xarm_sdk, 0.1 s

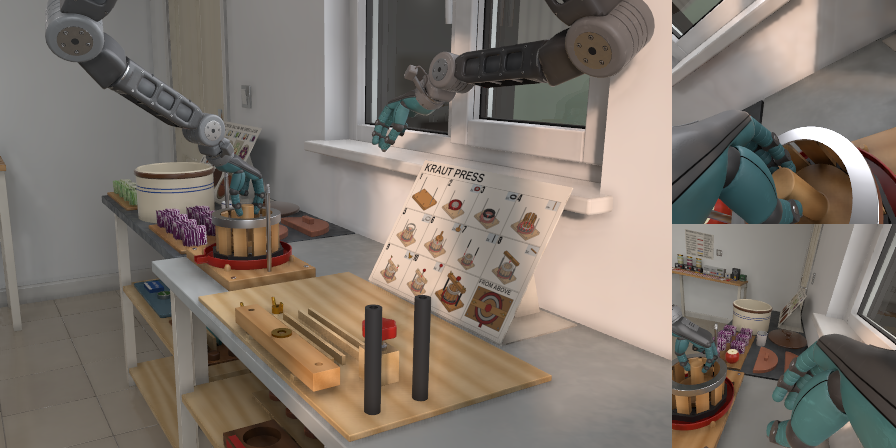R 399 -67 312, -3 45 -89, 87 45 20, 20, tips 15 29 124, 23 64 125, 6 64 126, -10 40 66. L 449 259 143, 1 1 -100, -84 54 0, 25, tips 15 -26 124, 24 -66 126, 6 -66 126, -10 -42 56. Base. Camera -1045 -234 466, 96 18 -22, 18 -98 0
right.set_servo_cartesian([398.9, -67.1, 312.3, 167.4, -23.9, 122.3])
right.set_gripper_position(176)
right.move_thumb(15.0, 29.3, 124.4)
right.move_index(23.2, 63.8, 125.4)
right.move_middle(6.1, 64.4, 125.5)
right.move_ring(-9.9, 40.2, 65.9)
left.set_servo_cartesian([449.2, 258.9, 143.1, -179.9, 0.7, -122.6])
left.set_gripper_position(222)
left.move_thumb(15.0, -26.1, 124.2)
left.move_index(24.2, -66.2, 125.6)
left.move_middle(6.3, -66.1, 125.5)
left.move_ring(-9.9, -42.5, 55.9)
base.move(0.0, 0.0, 0.0)

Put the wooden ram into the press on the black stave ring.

right.set_servo_cartesian([398.9, -67.2, 312.4, 167.4, -23.9, 122.3])
right.move_thumb(14.9, 29.0, 124.3)
right.move_index(23.5, 63.2, 125.1)
right.move_middle(6.1, 64.6, 125.6)
right.move_ring(-9.9, 40.2, 66.0)
left.set_servo_cartesian([448.8, 259.3, 142.2, -180.1, 0.7, -122.6])
left.set_gripper_position(260)
left.move_thumb(15.0, -23.1, 124.2)
left.move_index(24.2, -69.3, 125.6)
left.move_middle(6.3, -69.1, 125.6)
left.move_ring(-9.9, -42.1, 56.4)
base.move(-0.1, -0.1, 0.0)
